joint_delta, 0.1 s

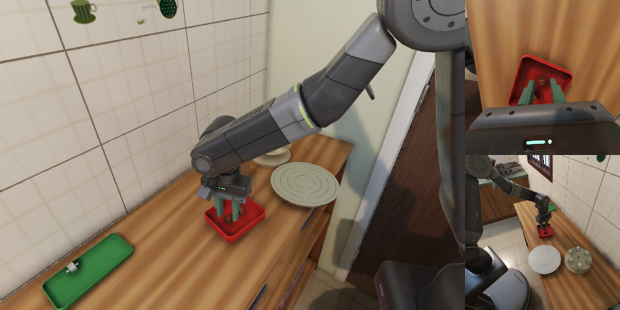R joints 7 40 86 0 54 91, 549 -128 37, 0 0 -100, 99 -14 0, 31. Torso joints 409. Base. Camera 426 297 520, 20 -80 -57, -97 -22 -3

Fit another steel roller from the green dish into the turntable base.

R475500456496531543500 B500500500
